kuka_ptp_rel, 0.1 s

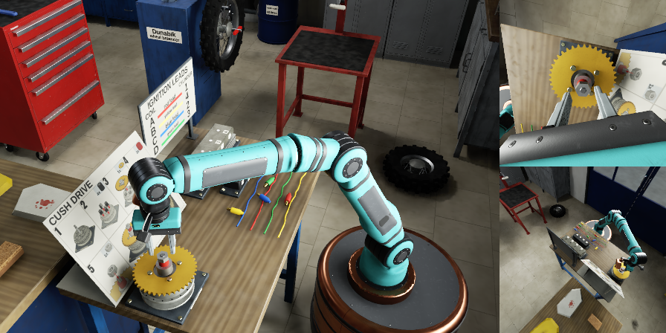R joints -7 26 56 0 98 114, 896 100 167, 0 0 -100, 96 -29 0, 43. Base. Camera 977 917 1055, -28 -73 -62, -93 36 0

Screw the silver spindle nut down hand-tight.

PTP_REL {A1 -0.01, A2 -0.26, A3 -1.46, A4 0.00, A5 1.71, A6 0.01}
